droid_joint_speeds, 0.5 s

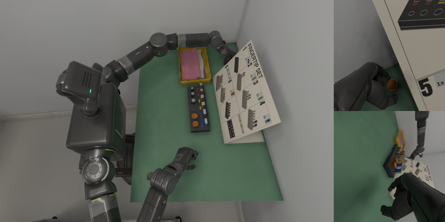R joints 89 78 -75 140 76 -49 -25, 414 -198 87, 56 -9 -82, 16 99 0, 25, tips 15 19 125, 15 75 126, 6 43 74, -10 40 66, -21 40 59. L joints 99 35 -100 40 109 -46 5, 737 330 23, 0 -26 -97, -100 -2 0, 25, tips 15 -19 124, 15 -74 125, 7 -44 74, -10 -40 66, -22 -39 59. Torso joints 201. Base. Camera 394 -324 846, -9 46 -89, 99 -9 -14

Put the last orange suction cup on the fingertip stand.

[0.00, 0.00, 0.00, 0.00, 0.00, 0.00, 0.00, 0.73, 0.000, 0.000, 0.000, 0.000, 0.000, 0.000, 0.000, 0.000, 0.000, 0.000, 0.000, 0.000, 0.000, 0.000, 0.000, -0.02, -0.01, 0.00, 0.02, -0.02, 0.02, 0.03, 0.73, 0.000, 0.000, 0.000, 0.000, 0.000, 0.000, 0.000, 0.000, 0.000, 0.000, 0.000, 0.000, 0.000, 0.000, 0.000, 0.000, 0.000, 0.000, 0.000]
